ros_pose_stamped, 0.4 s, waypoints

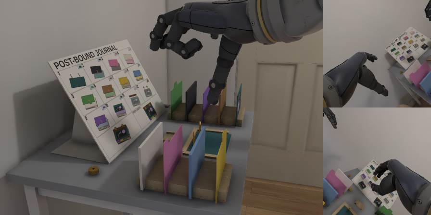R 547 -171 312, 53 22 -82, 76 31 57, 26, tips 15 26 124, 24 67 125, 6 67 125, -10 40 66, -22 39 60. L 550 167 313, 53 -22 -82, -76 32 -57, 96, tips 15 12 123, 23 -106 124, 6 -106 125, -10 -40 66, -22 -39 59. Base. Camera 438 597 414, 31 -89 -34, -95 -32 -3
right_pose: {position: {x: 0.5466, y: -0.1712, z: 0.3115}, orientation: {x: 0.530, y: 0.793, z: 0.249, w: 0.167}}
right_gripper: {position: 0.0263}
right_thumb: {thumb_x: 0.0152, thumb_y: 0.0259, thumb_z: 0.1243}
right_index: {index_x: 0.0239, index_y: 0.0670, index_z: 0.1253}
right_middle: {middle_x: 0.0060, middle_y: 0.0674, middle_z: 0.1254}
right_ring: {ring_x: -0.0101, ring_y: 0.0399, ring_z: 0.0660}
right_little: {little_x: -0.0216, little_y: 0.0391, little_z: 0.0599}
left_pose: {position: {x: 0.5502, y: 0.1675, z: 0.3127}, orientation: {x: -0.529, y: 0.794, z: -0.250, w: 0.164}}
left_gripper: {position: 0.0960}
left_thumb: {thumb_x: 0.0151, thumb_y: 0.0123, thumb_z: 0.1230}
left_index: {index_x: 0.0233, index_y: -0.1055, index_z: 0.1243}
left_middle: {middle_x: 0.0059, middle_y: -0.1062, middle_z: 0.1253}
left_ring: {ring_x: -0.0098, ring_y: -0.0402, ring_z: 0.0659}
left_little: {little_x: -0.0216, little_y: -0.0388, little_z: 0.0595}
base: {forward: 0.0000, left: 0.0000, turn_left: 0.000}

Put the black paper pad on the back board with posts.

right_pose: {position: {x: 0.5466, y: -0.1693, z: 0.3118}, orientation: {x: 0.530, y: 0.793, z: 0.248, w: 0.168}}
right_thumb: {thumb_x: 0.0151, thumb_y: 0.0258, thumb_z: 0.1240}
right_index: {index_x: 0.0239, index_y: 0.0672, index_z: 0.1257}
right_middle: {middle_x: 0.0060, middle_y: 0.0669, middle_z: 0.1250}
right_ring: {ring_x: -0.0102, ring_y: 0.0400, ring_z: 0.0659}
right_little: {little_x: -0.0210, little_y: 0.0391, little_z: 0.0602}
left_pose: {position: {x: 0.5502, y: 0.1696, z: 0.3123}, orientation: {x: -0.529, y: 0.794, z: -0.251, w: 0.164}}
left_thumb: {thumb_x: 0.0150, thumb_y: 0.0119, thumb_z: 0.1231}
left_index: {index_x: 0.0226, index_y: -0.1057, index_z: 0.1242}
left_middle: {middle_x: 0.0055, middle_y: -0.1062, middle_z: 0.1253}
left_ring: {ring_x: -0.0098, ring_y: -0.0402, ring_z: 0.0666}
left_little: {little_x: -0.0215, little_y: -0.0388, little_z: 0.0593}
base: {forward: 0.0000, left: -0.0450, turn_left: 0.002}
